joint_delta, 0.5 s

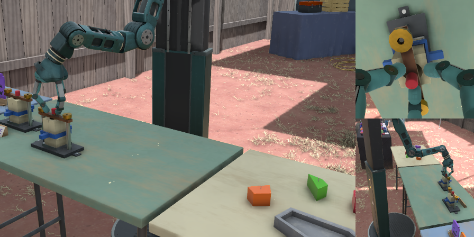R joints 26 17 86 -21 -69 -147, 472 -232 136, 0 0 -100, -54 84 0, 29, tips 0 -23 152, 20 11 152, -20 11 153. Torso joints 825. Base. Camera 1579 560 555, -90 -30 -32, -33 95 2

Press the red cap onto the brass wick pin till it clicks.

R494498503497497505501t500500500i500500500m500500500 B500500500
